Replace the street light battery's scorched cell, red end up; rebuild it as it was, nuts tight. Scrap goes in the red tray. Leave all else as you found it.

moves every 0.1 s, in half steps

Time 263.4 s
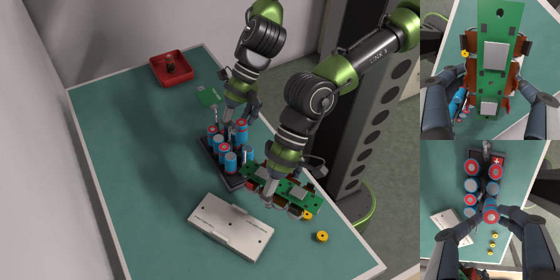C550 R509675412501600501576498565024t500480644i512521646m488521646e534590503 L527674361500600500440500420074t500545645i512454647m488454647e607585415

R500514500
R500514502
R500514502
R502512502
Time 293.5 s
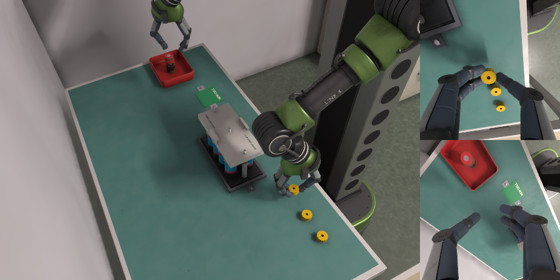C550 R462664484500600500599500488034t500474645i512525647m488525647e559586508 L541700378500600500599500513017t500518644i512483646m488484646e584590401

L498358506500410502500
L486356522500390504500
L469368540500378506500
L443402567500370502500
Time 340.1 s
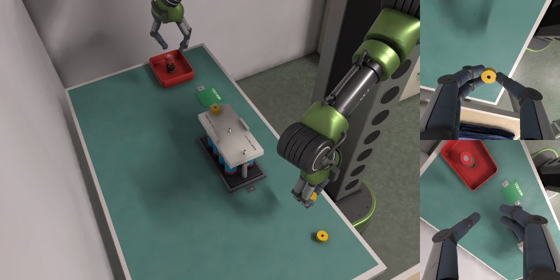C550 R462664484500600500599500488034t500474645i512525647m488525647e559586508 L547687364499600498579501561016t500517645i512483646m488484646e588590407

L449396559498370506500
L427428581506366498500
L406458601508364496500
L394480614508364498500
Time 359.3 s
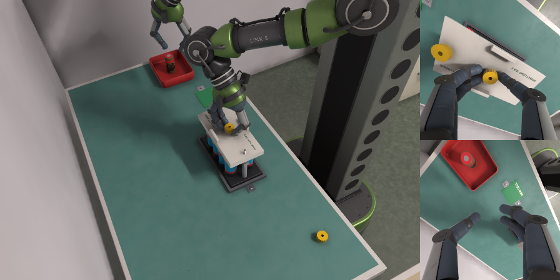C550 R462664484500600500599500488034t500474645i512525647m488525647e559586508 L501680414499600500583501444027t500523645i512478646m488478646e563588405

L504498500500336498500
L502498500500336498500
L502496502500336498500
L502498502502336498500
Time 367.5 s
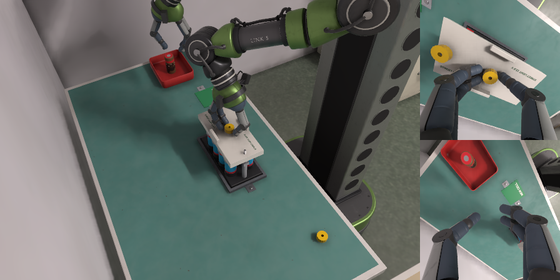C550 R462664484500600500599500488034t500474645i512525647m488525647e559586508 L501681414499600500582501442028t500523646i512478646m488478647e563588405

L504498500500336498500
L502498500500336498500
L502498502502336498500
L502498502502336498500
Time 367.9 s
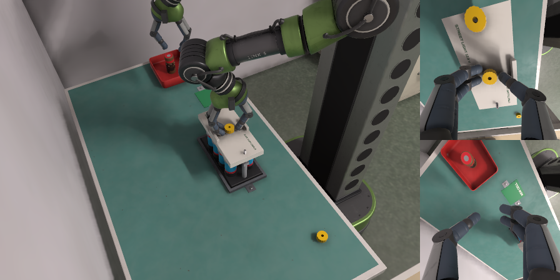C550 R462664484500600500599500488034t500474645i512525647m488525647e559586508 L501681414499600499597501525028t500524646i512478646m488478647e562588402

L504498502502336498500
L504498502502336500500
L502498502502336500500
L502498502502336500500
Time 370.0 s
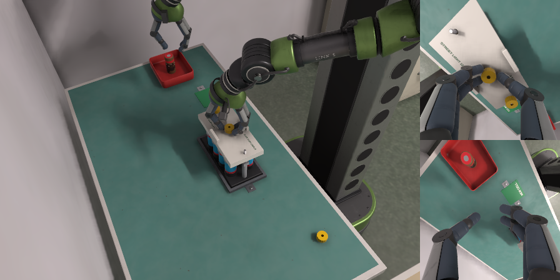C550 R462664484500600500599500488034t500474645i512525647m488525647e559586508 L501680414500600500404500527021t500520646i512481647m488482647e595589398

L502498502500536500500t500495500i500505500m500501500
L502500502500558500500t500496498i500503499m500504498
L502500502500584500500t500493497i500505498m500507497
L502500502500604500500t500491496i500506497m500507497
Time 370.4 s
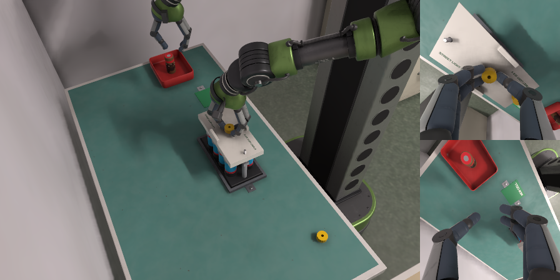C550 R462664484500600500599500488034t500474645i512525647m488525647e559586508 L501680414501600500413501550018t500518645i512483647m488484646e594589399

L500498502502624502500t500493497i500504498m500504498
L500498502502640502500t500493497
L500498502504652502500t500492497i500505498m500505498
L502498502502660502500
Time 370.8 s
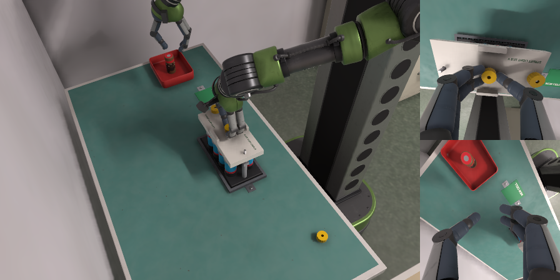C550 R462664484500600500599500488034t500474645i512525647m488525647e559586508 L501681414501600499456501590017t500518645i512483646m488484646e586590400

L502496502502662500500t500491497i500507498m500507498
L502496500502664500500
L502496500502662498500
L500496500500662498500i500508498m500508498
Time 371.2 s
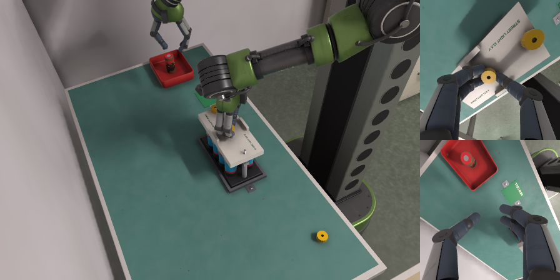C550 R462664484500600500599500488034t500474645i512525647m488525647e559586508 L501681414499600500549501587017t500517644i512483646m488484646e572590400

L500496500500662498500
L500496500498664498500
L500496500498664498500
L500498500498664498500
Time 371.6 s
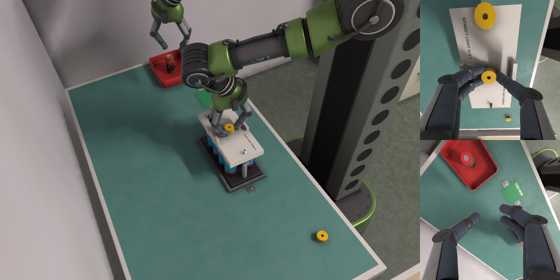C550 R462664484500600500599500488034t500474645i512525647m488525647e559586508 L501681414499600501598501520017t500517645i512483646m488484646e563588402

L500498500498662500500
L500498500498662500500
L500498500498664500500
L500498500498664500500
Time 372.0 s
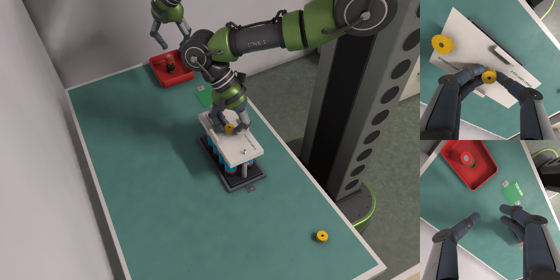C550 R462664484500600500599500488034t500474645i512525647m488525647e559586508 L501681414500600501579501439017t500518645i512484646m488484646e564588405

L500498500498664502500
L500498500498664502500
L500498500498666504500
L500498502498666504500
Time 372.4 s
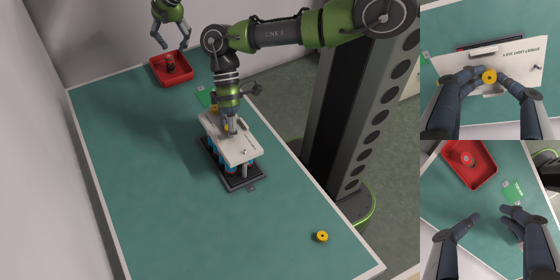C550 R462664484500600500599500488034t500474645i512525647m488525647e559586508 L501681414501600502516502401017t500518645i512484646m488485646e574590403

L500498502498664504500
L500498502498662504500
L500498502498654504500
L500498502500644504500
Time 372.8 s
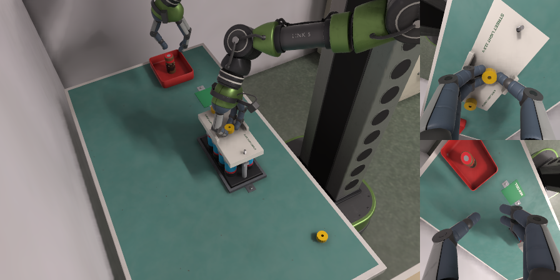C550 R462664484500600500599500488034t500474645i512525647m488525647e559586508 L501681414502600501429502430017t500518645i512484646m488485646e586590398

L500498502500632506500
L500498502502616506500
L500498502502602506500
L500498502500572506500
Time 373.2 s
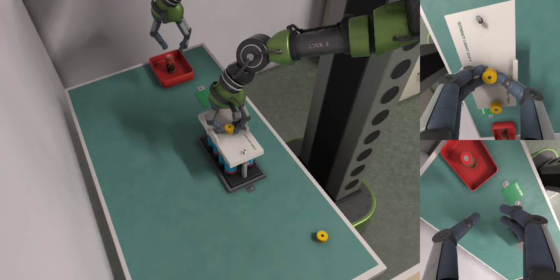C550 R462664484500600500599500488034t500474645i512525647m488525647e559586508 L501681414502600500402502482017t500518645i512484646m488485646e594589397

hold
L498498502500518504500
hold
hold
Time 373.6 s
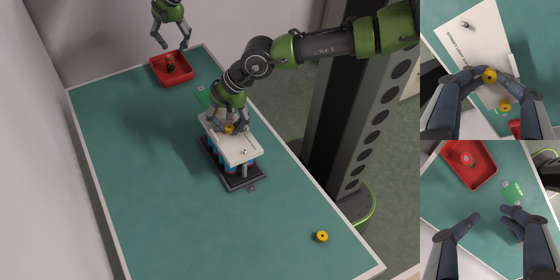C550 R462664484500600500599500488034t500474645i512525647m488525647e559586508 L501681414500600500400500506017t500518645i512484646m488485646e595589397

L500498500
hold
hold
hold
L500498500500476500500t500493498i500505498m500505498
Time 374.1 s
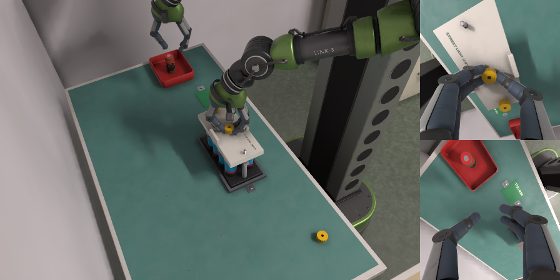C550 R462664484500600500599500488034t500474645i512525647m488525647e559586508 L501681414500600500400500506017t500518645i512484646m488485646e595589397

L502498500500452500500t500498499i500502499m500502499
L502498500500422500500t500501500i500499500m500499500
L502498500500404500500t500502500i500498500m500498500
L500498498500384502500t500503500i500496500m500497500
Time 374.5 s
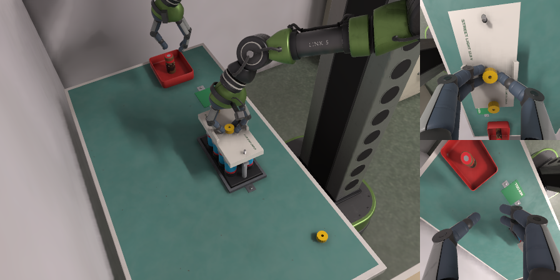C550 R462664484500600500599500488034t500474645i512525647m488525647e559586508 L501681414501600501405501468021t500521645i512482646m488483647e593589397

L500498498498366502500i500496500m500496500
L500498498498350502500m500497500
L498498498498340502500t500501500
L500498498498336500500
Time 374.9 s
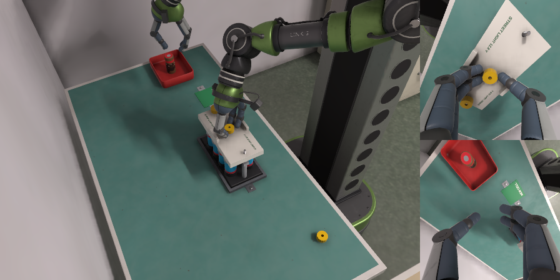C550 R462664484500600500599500488034t500474645i512525647m488525647e559586508 L501681414500600501446501416026t500522645i512479646m488480647e584590399

L500498500498336500500
L502498500498334498500
L504498500498334498500m500499500
L504498502500334498500m500498500
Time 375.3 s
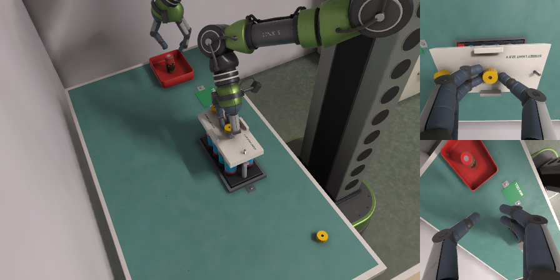C550 R462664484500600500599500488034t500474645i512525647m488525647e559586508 L501681414499600501541501409026t500523645i512479646m488479647e570589404

L504498500500336496500
L504498500500336496500
L504498500500336496500i500499500
L504498500500336498500
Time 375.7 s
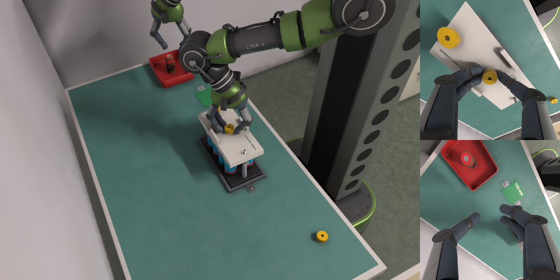C550 R462664484500600500599500488034t500474645i512525647m488525647e559586508 L501681414499600500596501473027t500523645i512479646m488478647e562588404

L502498502500336498500t500499500
L504498502500336498500
L502498502502336498500t500500501
L502498502502336500500t500501500
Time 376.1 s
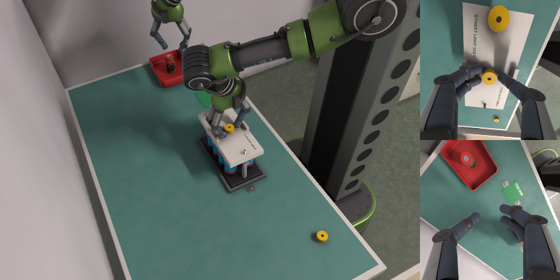C550 R462664484500600500599500488034t500474645i512525647m488525647e559586508 L501681414499600499582501557027t500522645i512478646m488478647e564588401

L502498502502334500500t500501500
L502498502502334500500
L502498502502334500500
L502498500502342500500
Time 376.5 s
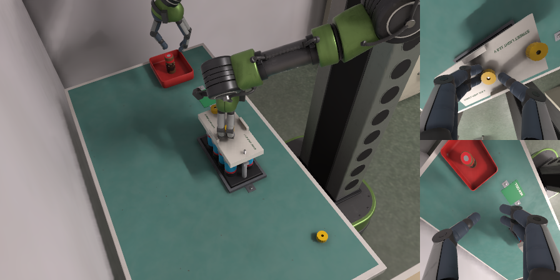C550 R462664484500600500599500488034t500474645i512525647m488525647e559586508 L501681414500600499508501600028t500523645i512478646m488478647e576590400

L502498500502358500500
L502498500502388502500
L500498502502430502500
hold
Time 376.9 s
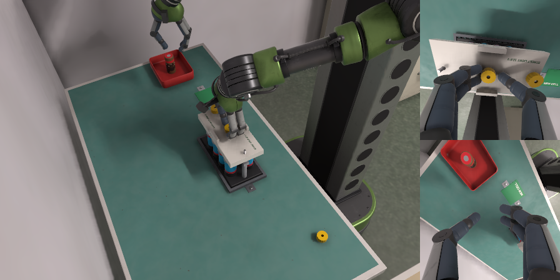C550 R462664484500600500599500488034t500474645i512525647m488525647e559586508 L501681414500600500453500588028t500523645i512478646m488478647e587590400

L500498500500486502500
hold
L502500500
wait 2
L502500500500504500500t500496500i500504500m500505500
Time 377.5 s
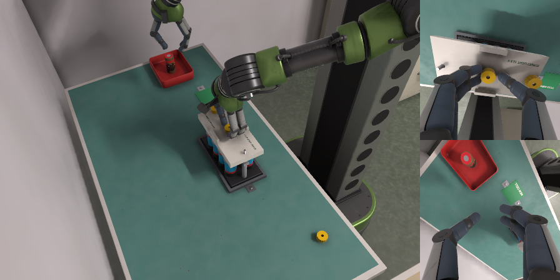C550 R462664484500600500599500488034t500474645i512525647m488525647e559586508 L501681414500600500449500586028t500523645i512478646m488478647e588590400

L502500500500506500500
L502500500500510500500t500496500i500504500m500505500
L502500500500516500500t500496500i500505500m500505500
L502498500500536500500t500496500i500499500m500500499
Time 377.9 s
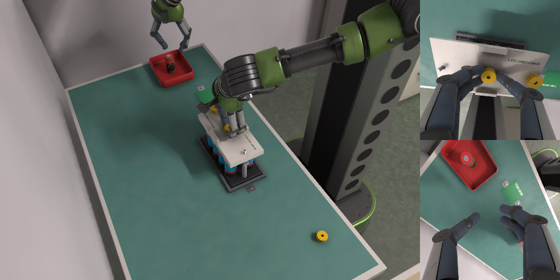C550 R462664484500600500599500488034t500474645i512525647m488525647e559586508 L501681414500600500453500588020t500519645i512481647m488482647e588590400

L502498502500560500500t500495498i500504498m500505498
L502500502500596500500t500489495i500509496m500509496
L504500500500628500500t500485493i500514495m500513495
L502498500500650500500
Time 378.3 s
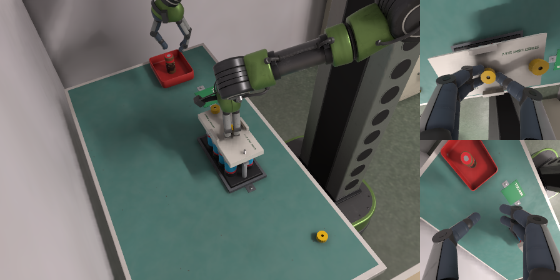C550 R462664484500600500599500488034t500474645i512525647m488525647e559586508 L501681414500600500494500600017t500516644i512482646m488484646e581590400

L502498500500660500500m500512496
L502496500500664498500
L502496498500664498500
L502496498500664498500
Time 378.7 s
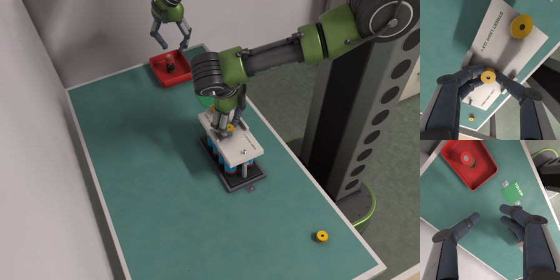C550 R462664484500600500599500488034t500474645i512525647m488525647e559586508 L502681414499600499571501570016t500516644i512483646m488484646e568589400

L500496500500664498500
L500496500500666498500
L500496500498666498500
L500496500498666498500
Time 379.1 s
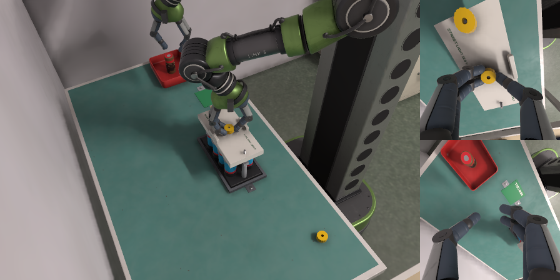C550 R462664484500600500599500488034t500474645i512525647m488525647e559586508 L501681413499600501600501490016t500517644i512483646m488484646e562588403

L500496502498662498500
L500496502498642498500
L502496502498618500500
L502496502498598500500
